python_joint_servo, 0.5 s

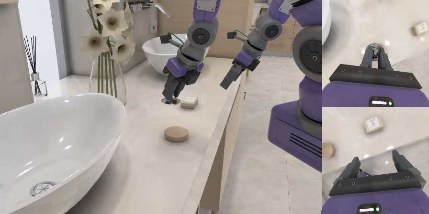R joints -31 49 -17 112 129 2 34, 499 25 129, 40 28 -87, 57 -82 0, 94. L joints 5 20 -18 138 25 -16 141, 408 308 158, 49 12 -86, 22 -98 -1, 21. Torso joints 236. Camera -338 708 465, 83 -41 -38, -44 -90 0
right.servo_j([-0.542, 0.857, -0.296, 1.961, 2.252, 0.041, 0.598])
right.gripper.move(0.094)
left.servo_j([0.087, 0.348, -0.308, 2.405, 0.442, -0.276, 2.460])
left.gripper.move(0.021)
torso.move(0.236)

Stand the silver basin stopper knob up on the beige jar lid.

right.servo_j([-0.539, 0.856, -0.294, 1.960, 2.251, 0.041, 0.597])
left.servo_j([0.342, 0.638, -0.079, 2.348, 0.169, -0.495, 2.580])
left.gripper.move(0.010)
